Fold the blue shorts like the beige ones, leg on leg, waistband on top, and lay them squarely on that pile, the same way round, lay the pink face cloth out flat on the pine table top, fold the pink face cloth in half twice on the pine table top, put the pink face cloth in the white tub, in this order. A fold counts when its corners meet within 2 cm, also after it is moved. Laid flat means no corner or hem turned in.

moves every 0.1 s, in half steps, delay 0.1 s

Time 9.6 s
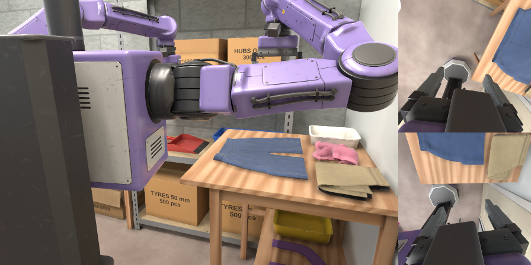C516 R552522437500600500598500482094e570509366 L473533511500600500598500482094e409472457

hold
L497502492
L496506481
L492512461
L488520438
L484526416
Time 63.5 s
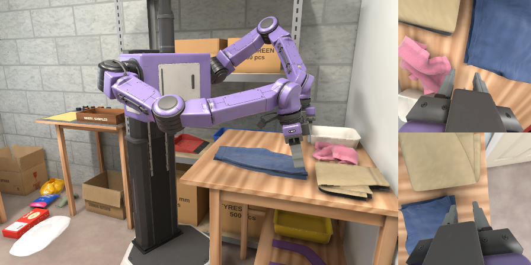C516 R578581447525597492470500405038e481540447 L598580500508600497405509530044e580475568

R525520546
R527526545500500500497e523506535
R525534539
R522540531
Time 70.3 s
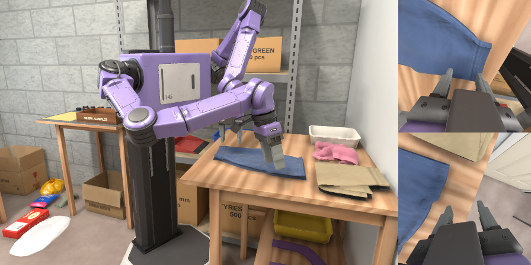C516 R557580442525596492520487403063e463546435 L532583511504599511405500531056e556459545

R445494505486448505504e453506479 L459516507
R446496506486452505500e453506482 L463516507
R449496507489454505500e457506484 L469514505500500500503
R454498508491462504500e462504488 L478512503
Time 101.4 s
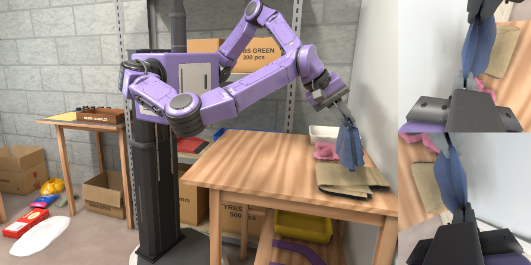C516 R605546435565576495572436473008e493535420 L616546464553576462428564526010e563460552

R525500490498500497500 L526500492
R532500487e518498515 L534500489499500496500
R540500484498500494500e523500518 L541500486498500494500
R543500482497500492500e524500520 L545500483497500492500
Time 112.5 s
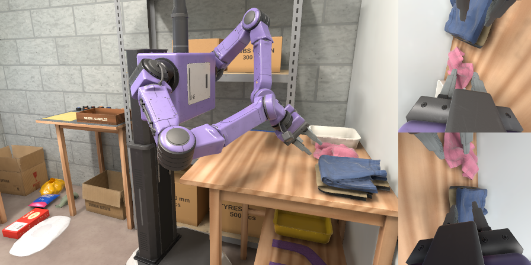C516 R598575469577563506564423491036e489556417 L603575499572563472436577510037e561467557

B500500523
hold
R499500496 L499500496
hold
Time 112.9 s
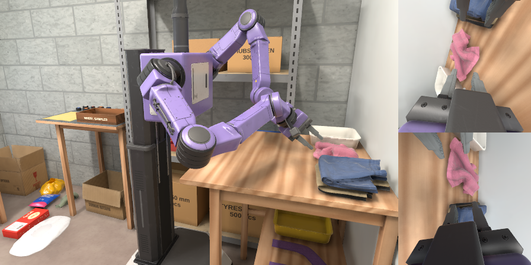C516 R603575480576563512564423496036e499556418 L605575510574563478436577504037e559467564

hold
hold
hold
R501500502501502502500 L501500502501500502500
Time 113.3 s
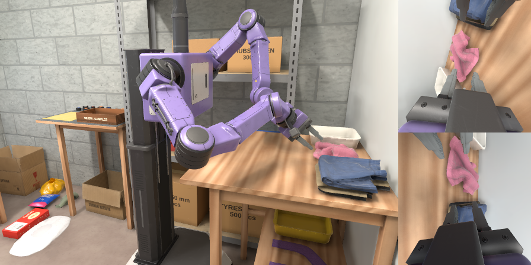C516 R603575479577563512564423496036e498556418 L605575509574563477436577505037e559467564

R501498502502506503500 L504498502501500504500
R502496503505512507500 L507496507502498506500
R503496505507516510503 L512494511502498510500
R506496508509522513500 L518494515505498514500
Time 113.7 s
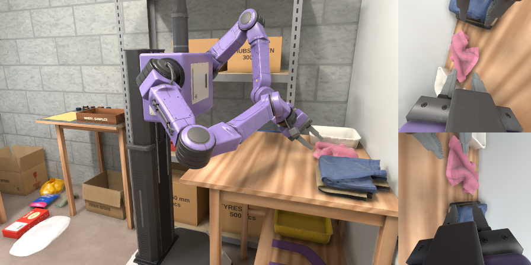C516 R603575479576564511565424493036e499556419 L605575509573565478435576505037e559467564

R507496507512528516500 L522494517505498518503
R510496510513532518500e544508538 L524496517505498521500
R510496510512536521500e547508543 L528494519505498524500
R509498513513538522500e549506546 L528494519505496524500
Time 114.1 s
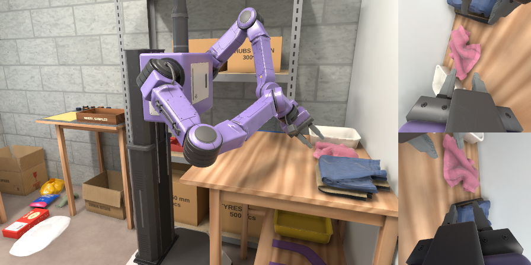C516 R604574480572569505569430480039e504556422 L608574512568571481429570506040e559465568

R510498510513538522500e549502546 L530496518505496524500
R510498510513538522500e549498546 L530496518506496523500
R510498510513538522503e548496547 L530496515506498523503e503500515
R509500513516538523500 L532498514506498523500e514506520
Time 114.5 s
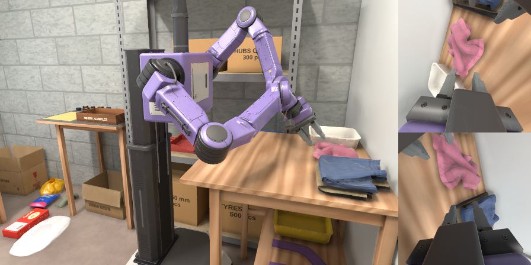C516 R606574482563578497571441462039e512557430 L613573515558580484420560506040e558464571

R509502513516538523500 L532498514505498524500e524514530
R512502514516538523500 L532500514506498525500
R512502514513538522500 L532502514506498525500
R512502514513538522500 L532504514506498525500
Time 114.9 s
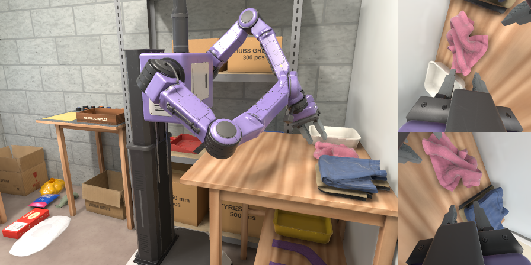C516 R607574483552585492568454443042e519556437 L618573517548587487413549506043e561465575

R510504515513538522500 L534504513506498525500
R510506515515538521500e539464531 L534506513506498525500
R510508515515538521500 L534506513506498525500
R512508514515538521500 L535510512506498523500
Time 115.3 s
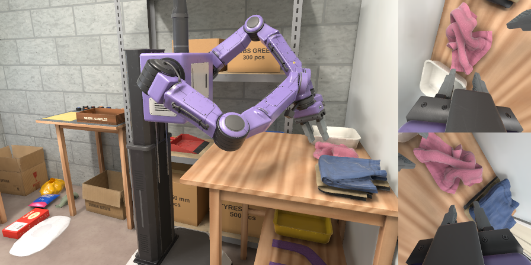C516 R609575486539591489559466427042e525552443 L623573519536593490407537507043e568472582

R511510512516538523500 L536510513506498523500
R512512514515538524500 L537512511506496523500
R513514515515538524500 L537514511505496524500
R513514515515538521500e529464534 L539516510505496524500
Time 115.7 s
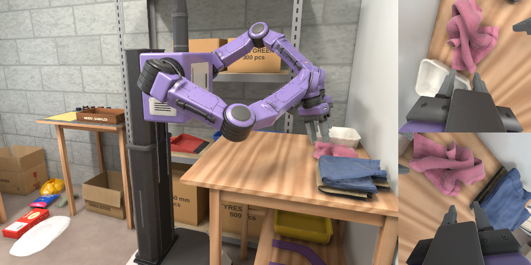C516 R611576488525596490546479414042e530547448 L628575521524597494403525506043e574480584

R515516514515538521500 L540516508505498524500
R515516514515536521500 L540516508506498523500
R515516514514534520500 L536516506506498523500
R512514514513530518500 L531516505505498518500
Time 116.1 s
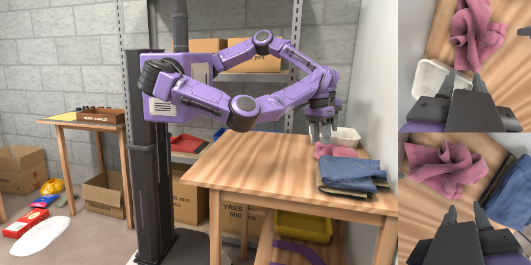C516 R613579490511599494529491405042e534542454 L635577523511599497401512505043e578488582

R510510510510526515500 L527514503504498517500
R507508507508520511500 L520510503
R505506507505514507500 L514506502503500508500
L508504501
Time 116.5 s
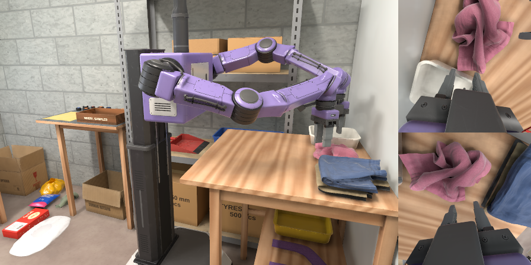C516 R615581492502600499515498401042e537537460 L639580523502600499400502504043e580496577

R501502502501504502500
hold
hold
hold
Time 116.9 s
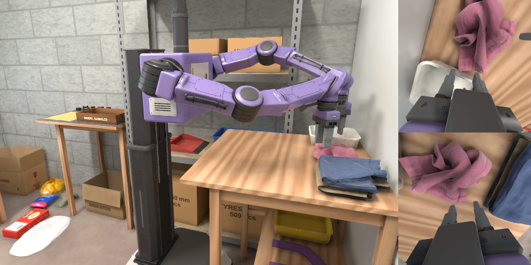C516 R615581492500600500511500401042e538536462 L640580524500600500400500504043e580498576

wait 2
Re504478485
Re508458477
Re508440470
R499500498e506438474
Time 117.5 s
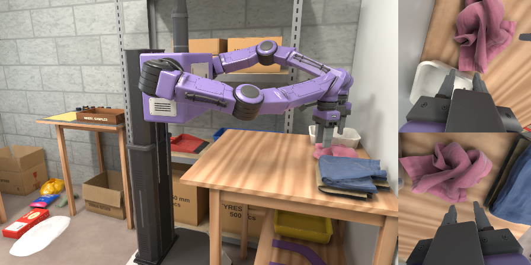C516 R615581492500600500511500401042e538534461 L640580524500600500400500504043e580498576

Re506436481
Re507434490
Re508432497
Re503432505
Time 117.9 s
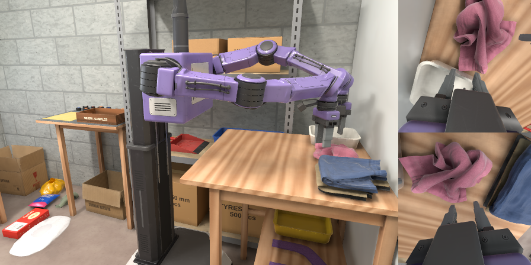C516 R615581493500600500512500401042e539524457 L640580524500600500400500504043e580498576

Re500432507
Re500436514
Re502438523
Re501444529
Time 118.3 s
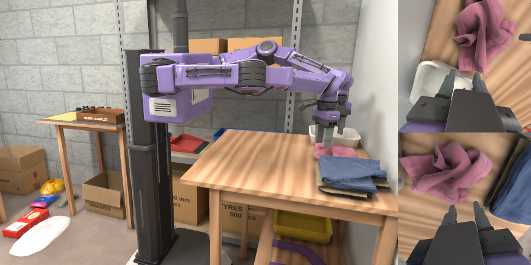C516 R615581492500600500511500401042e540514458 L640580524500600500400500504043e580498576

Re500446534
Re498450538
Re498454543
Re496458547
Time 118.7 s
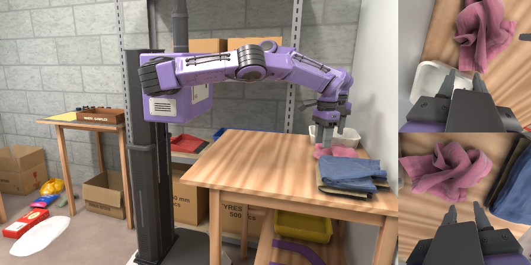C516 R615581492500600500511500401042e540505463 L640580524500600500400500504043e580498576

hold
hold
hold
hold
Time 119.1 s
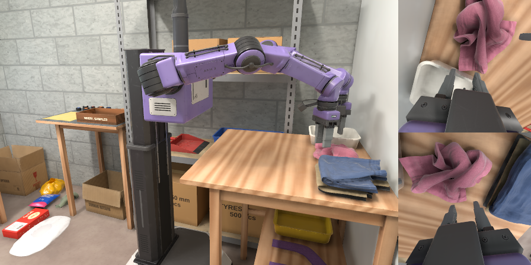C516 R615581492500600500511500401042e539500469 L640580524500600500400500504043e580498576

hold
hold
R500502500 L503500500500504500500
R503504500 L504502499500510500500
R507510500 L508508497500518500500
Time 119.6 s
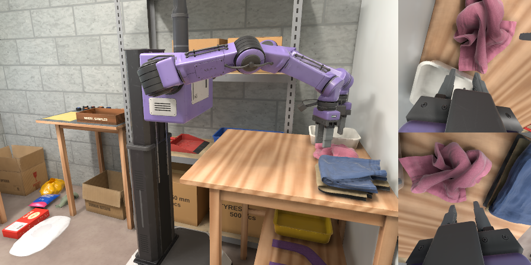C516 R615581492500600500511500401042e539500469 L640580524500600500400500505043e580498576

R510514500500500500497 L511514495500528500497
R510520500 L514520495500536500500
R510524500 L513526498500540500500
R508530501 L510530498500536500500
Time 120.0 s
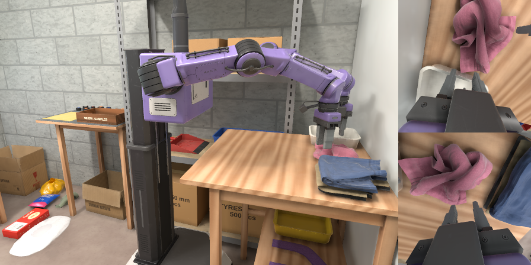C516 R617583492500600500511500401039e540503470 L642582523500600500401500517040e581501575

R508532501 L506536498500528500500
R506538501 L506542498
R506540501 L504546499
R503544500 L503548500
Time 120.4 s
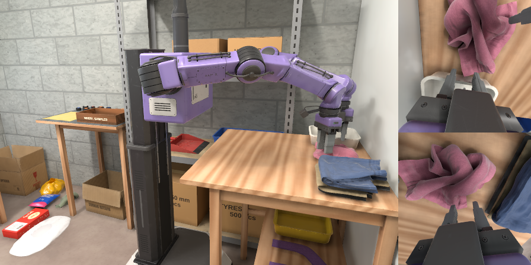C516 R618588492500600500511500401039e540508471 L643587523500600500406500533040e581506573

R502542499 L502546499
R500536500 L500542500
R500530500 L500534500
R500522500 L500524500
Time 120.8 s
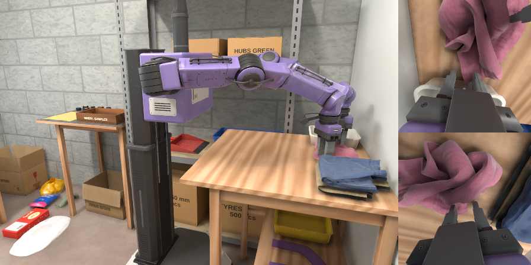C516 R618595492500600500511500401039e541513473 L644594523500600500406500535040e582510571

R500516500 L500516500
hold
hold
hold
